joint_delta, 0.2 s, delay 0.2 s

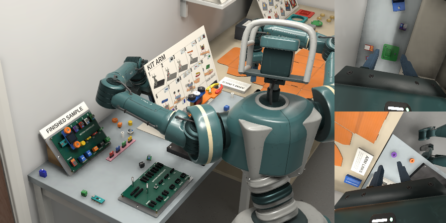R joints 109 34 -97 87 -76 94 -34, 504 -160 932, 1 -1 -100, -100 6 -1, 38. L joints 108 48 -116 83 -70 59 -18, 578 260 843, 24 -26 -94, -72 -69 0, 59. Torso joints 253. Base. Camera -1143 664 1935, 81 -23 -54, -27 -96 0

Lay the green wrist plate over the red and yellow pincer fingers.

R500498500498501501500500 L489497499500495489502500 B500500500
